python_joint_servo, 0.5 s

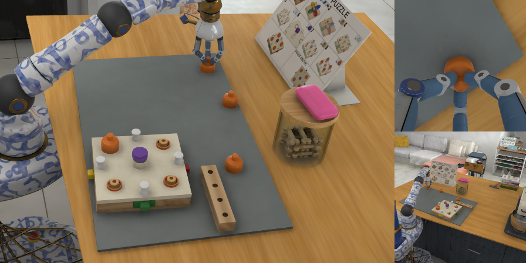R joints -8 53 16 41 -13 83 5, 675 152 55, 7 2 -100, 97 24 8, 12, tips 0 -13 147, 12 7 147, -14 8 146. Torso joints 432. Base. Camera 13 -1401 1152, 30 71 -64, 94 -32 9
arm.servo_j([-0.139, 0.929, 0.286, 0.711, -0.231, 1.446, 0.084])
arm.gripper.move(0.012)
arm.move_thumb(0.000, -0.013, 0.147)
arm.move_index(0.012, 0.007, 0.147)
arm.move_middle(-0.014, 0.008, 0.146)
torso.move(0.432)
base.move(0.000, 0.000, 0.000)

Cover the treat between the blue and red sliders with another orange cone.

arm.servo_j([-0.128, 0.888, 0.287, 0.660, -0.222, 1.537, 0.062])
arm.gripper.move(0.000)
arm.move_thumb(0.000, -0.008, 0.144)
arm.move_index(0.005, 0.003, 0.143)
arm.move_middle(-0.008, 0.005, 0.143)
